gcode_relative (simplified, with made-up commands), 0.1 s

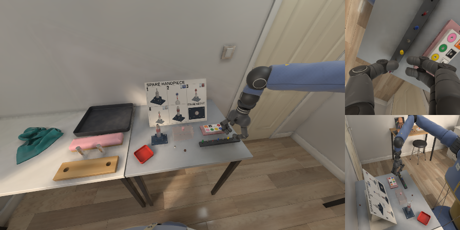R 618 -312 48, -1 0 -100, 76 65 -1, 16, tips 0 -20 160, 15 18 160, -15 18 160. Base. Camera 139 1 598, 75 7 -66, 9 -100 0

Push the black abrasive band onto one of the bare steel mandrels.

G91 G1 X-3.3 Y9.3 Z5.0 A-0.2 B0.1 C7.7 S16.9
M100 (thumb) 0.0 1.0 -1.4
